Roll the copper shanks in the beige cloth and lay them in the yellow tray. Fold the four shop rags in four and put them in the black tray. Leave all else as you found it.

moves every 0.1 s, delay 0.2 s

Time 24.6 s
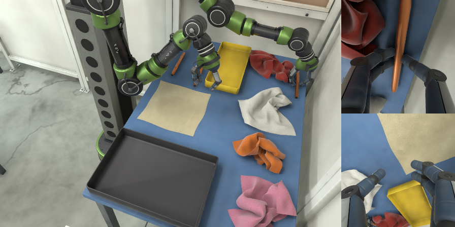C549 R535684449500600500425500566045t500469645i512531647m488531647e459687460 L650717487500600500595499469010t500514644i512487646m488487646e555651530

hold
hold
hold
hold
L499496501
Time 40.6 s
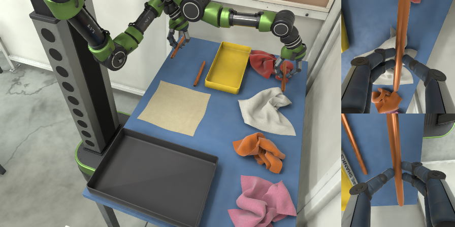C549 R510691526500600500406500534009t500486645i512513646m488512646e441663470 L620688469501600500595499469009t500515646i512489646m488489645e525634513

R499498501
hold
hold
hold
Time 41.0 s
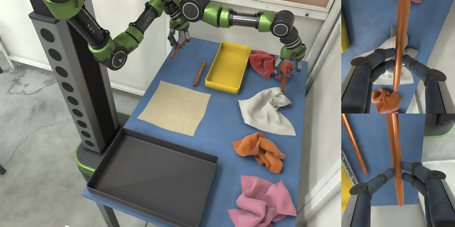C549 R511691527500600500406500534009t500486645i512513646m488512646e441663471 L620689469500600500595499469009t500515646i512489646m488489645e525634512

R498499496
hold
R498499496
hold
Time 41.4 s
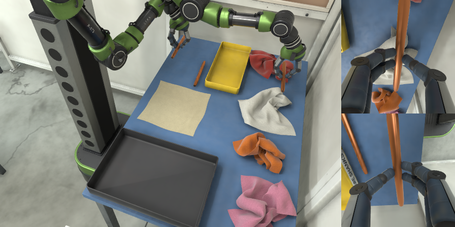C549 R511691526500600500406500534009t500486645i512513646m488512646e441663471 L620689469500600500595499469009t500515646i512489646m488489645e525634512

Lt500478489
hold
hold
R497506498
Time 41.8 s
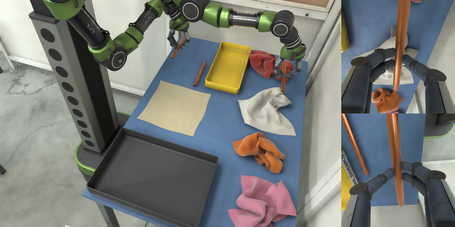C549 R510691526500600500406500534009t500486645i512513646m488512646e440663470 L620689469500600500595499469008t500515645i512489646m488489645e525634512

R496515495
R493527492
R491534487
R489534481
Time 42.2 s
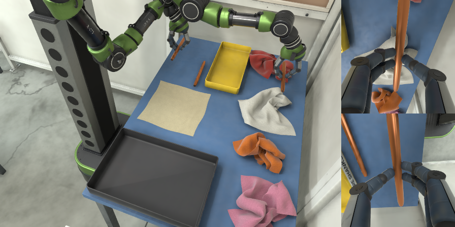C549 R510694525500600500406500534009t500486645i512513646m488512646e440664469 L620689469500600500595499469008t500514645i512488646m488489646e525634512

R488529474
R488519465
R487511459
R487506454
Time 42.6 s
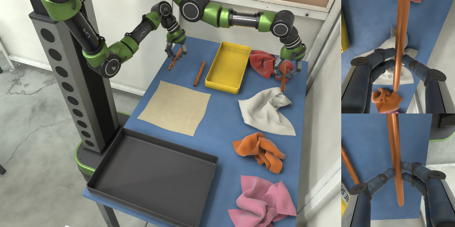C549 R507705519500600500406500534009t500486645i512513646m488512646e435667463 L620689469500600500595499469008t500514645i512488646m488489646e525634512

R486503452
R487502451
R488501451
R491499451t500518492
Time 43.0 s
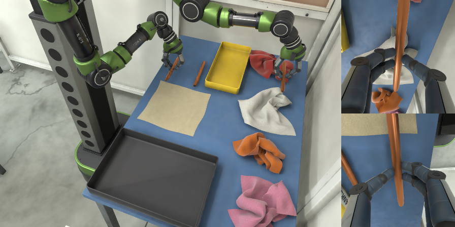C549 R503708504500600500406500534009t500486645i512513646m488512646e427670453 L620689469500600500595499469008t500514645i512488646m488489646e525634512

R493498451499501500500
R495497450
R496496450500502500500
R497496450
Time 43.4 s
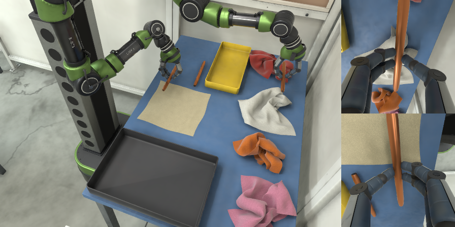C549 R500708488500600500406500535009t500486645i512512646m488512646e418671443 L620689469500600500595499469008t500514645i512488646m488489646e525634512

R497495451
R497495450499501500500
R497495452
R497496458
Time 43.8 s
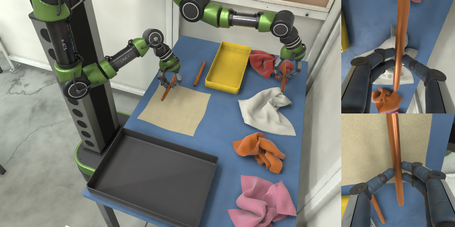C549 R500707472500600501407500536009t500486645i512512646m488512646e410670438 L620689469500600500595499469008t500514645i512488646m488489646e525634512

R497497467499501500500
R498498480
R498498490
hold
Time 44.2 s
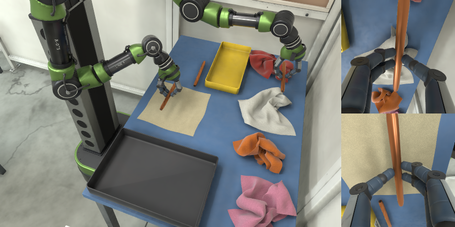C549 R499706459500600500407500537009t500486645i512512646m488512646e403670437 L620688469500600500595499469008t500514645i512488646m488489646e525634512

R499498500500500499500
hold
hold
hold
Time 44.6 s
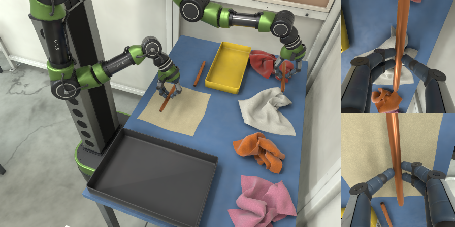C549 R499706457500600500407500537009t500486645i512512646m488512646e402669437 L620689469500600500595499469008t500514645i512488646m488489646e525634512

R499502500
R498506499
R497511499
R496515498
R495517498
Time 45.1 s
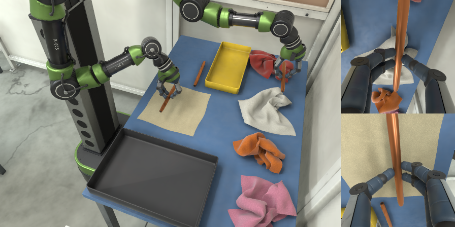C549 R499707457500600500407500537009t500486645i512512646m488512646e402669437 L620689469500600500595499469008t500514645i512488646m488489646e525634512

R495518498
R496515499
R497512499
R498507500
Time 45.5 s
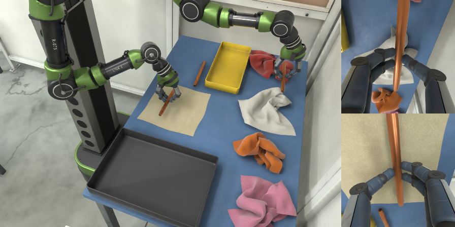C549 R498712456500600500407500537009t500486645i512512646m488512646e400669437 L620688469500600500595499469008t500514645i512488646m488489646e525634512

hold
hold
hold
hold
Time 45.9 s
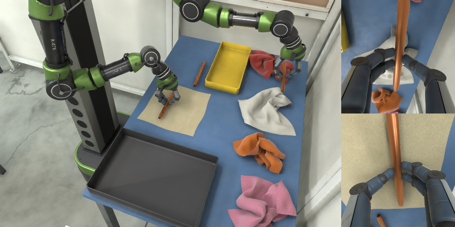C549 R497716456500600500407500537009t500486645i512512646m488512646e399669436 L620689469500600500595499469008t500514645i512488646m488489646e525634512

hold
R499499500
R499500500
R499501500
R499501500
R499501500
hold
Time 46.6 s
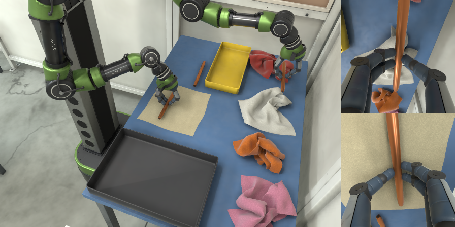C549 R497716456500600500407500537009t500486645i512512646m488512646e399669436 L620689469500600500595499469008t500514645i512488646m488489646e525634512

R499501500
hold
R499501501
R499501501
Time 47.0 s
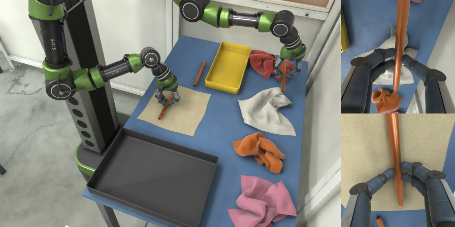C549 R497717456500600500407500537009t500486645i512512646m488512646e398669436 L620689469500600500595499469008t500514645i512488646m488489646e525634512

hold
R499501500t500521490i500484493m500484493
R499502500
R499499500
hold
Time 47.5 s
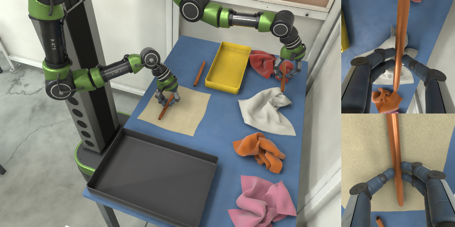C549 R497717456500600500407500537009t500486645i512513646m488512646e398669436 L620688469500600500595499469008t500514645i512488646m488489646e525634512

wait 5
Rt500515493i500489495m500489495
Rt500504498i500499499m500499499
Rt500494500i500506500m500507500
Rt500492501i500507501m500507501
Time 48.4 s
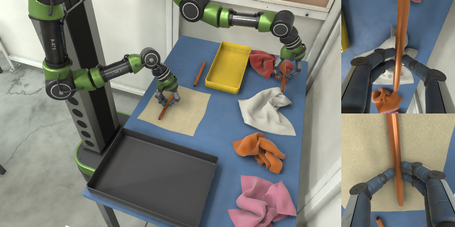C549 R497717456500600500407500537010t500486645i512513646m488512646e398669436 L620688469500600500595499469008t500514645i512488646m488489646e525634512

Rt500492501i500507501m500507501
Rt500496501i500504501m500503501
Rt500499500i500502500m500502500
Rt500501500
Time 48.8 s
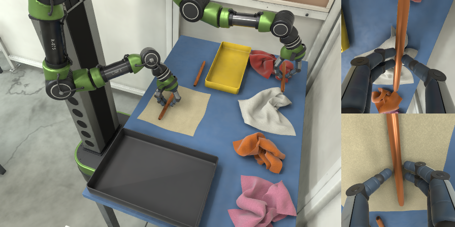C549 R497717456500600500407500537023t500479645i512519647m488519647e398669436 L620688469500600500595499469008t500514645i512488646m488489646e525634512

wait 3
R499493501
R499485501
R499479501
R499478500
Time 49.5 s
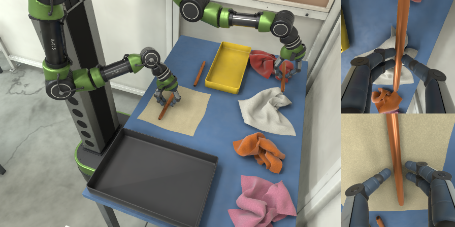C549 R497716456500600500407500537025t500479645i512521646m488521647e398669436 L620688469500600500595499469008t500514645i512488646m488489646e525634512

R499484500
hold
hold
hold
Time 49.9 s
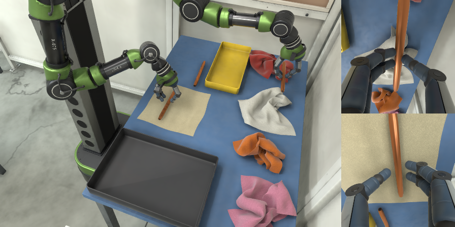C549 R497710456500600500407500537025t500479645i512521647m488521647e399669436 L620688469500600500595499469008t500514645i512488646m488489646e525634512

hold
R498497499500501500500 L491498499
R496494496500502500500 L481499497
R493490493500503500500 L467500493500501500500
R491488490500504500500 L457500491
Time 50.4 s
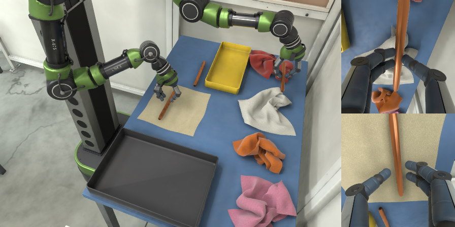C549 R497709456500600500407500537025t500479645i512521647m488521647e399669437 L619688469501600500595499469008t500514645i512488646m488489646e524635512

R490487489500504500500 L451500489
R489487488500504501500 L448501489500501500500
R489488487500504501500 L448501489
R489488487500504500500 L448501490
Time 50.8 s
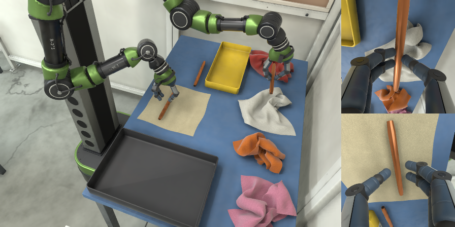C549 R495706453500600500409500541025t500479645i512521647m488521647e397668436 L606689466501600499595499468008t500514645i512488646m488489646e515644513

R489489486500504500500 L448501489500501501500
R489490486500505500500 L448501489500502501500
R488492485500505500500 L448501489
R488492485499506500500 L448501489
